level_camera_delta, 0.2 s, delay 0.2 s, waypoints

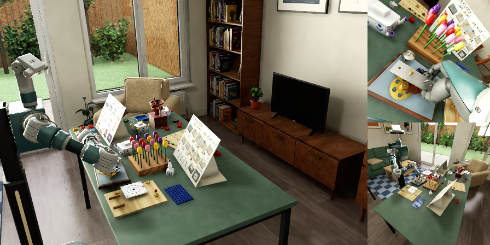R -477 934 1668, -3 100 -2, 93 4 36, 33, tips 14 23 124, 24 70 126, 7 71 125, -10 43 56, -22 42 51. Base. Camera 1787, -1 38 92, 100 4 0

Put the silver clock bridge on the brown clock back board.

R500501499500500500486t501517496i498491497m499492498r500500500l500500500 B500499500
